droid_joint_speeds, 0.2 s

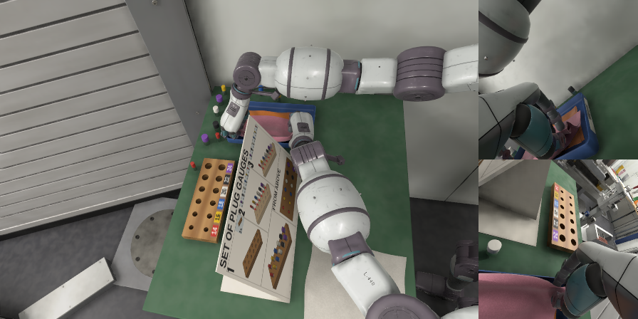R joints 67 11 -25 40 40 -70 -67, 926 -212 56, 13 -33 -93, 41 88 -26, 4, tips 22 48 152, 30 72 154, 6 73 154. L joints 70 17 -87 76 72 -16 -22, 728 -231 54, 30 -34 -89, -24 88 -42, 4, tips 22 -48 152, 30 -71 153, 6 -73 154. Torso joints 555. Base. Camera 596 404 945, 27 -47 -84, -94 -30 -14

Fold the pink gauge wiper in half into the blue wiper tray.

[0.06, -0.01, -0.01, -0.11, 0.00, -0.03, -0.03, 0.69, -0.003, -0.043, 0.002, 0.000, 0.028, 0.000, 0.000, 0.020, -0.002, 0.00, -0.02, 0.01, -0.02, -0.01, -0.01, 0.01, 0.69, -0.001, 0.042, 0.000, -0.002, -0.034, 0.000, 0.000, -0.032, -0.003, 0.000, 0.000, 0.000, 0.00]
